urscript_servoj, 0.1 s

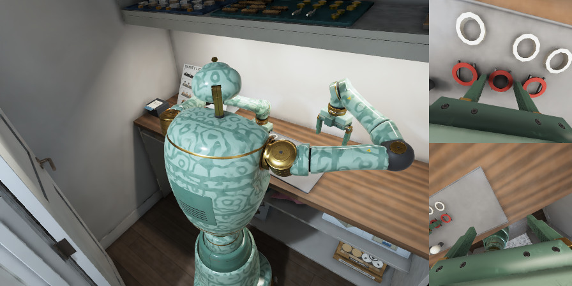R joints 127 74 -97 124 -118 129 -152, 370 -336 1087, -2 0 -100, -39 -92 1, 110. L joints 93 13 -100 86 113 -94 91, 486 24 867, -1 1 -100, -20 -98 -1, 60. Torso joints 298. Base. Camera -541 -443 1772, 62 48 -63, 54 -83 -10
servoj([2.2145, 1.2989, -1.6955, 2.1619, -2.0632, 2.2553, -2.6607]) # right
rq_move(0) # right
servoj([1.6191, 0.2270, -1.7530, 1.5044, 1.9782, -1.6432, 1.5920]) # left
rq_move(116) # left
set_torso([0.298])
set_base([0.000, 0.000, 0.0000])

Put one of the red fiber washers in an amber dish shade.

servoj([1.6127, 0.2276, -1.7547, 1.5026, 1.9691, -1.6375, 1.5893]) # left
set_base([0.000, 0.000, 0.0002])
